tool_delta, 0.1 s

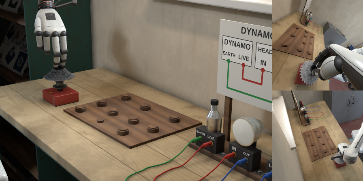R -294 423 1644, -1 100 -1, 31 0 -95, 14, tips 23 48 178, 34 83 178, 9 84 178, -14 57 94, -31 55 85. Camera 581, 0 31 95, 100 1 0

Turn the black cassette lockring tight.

R500501500500501461498t499502499i500501500m500500499r500500500l500500500
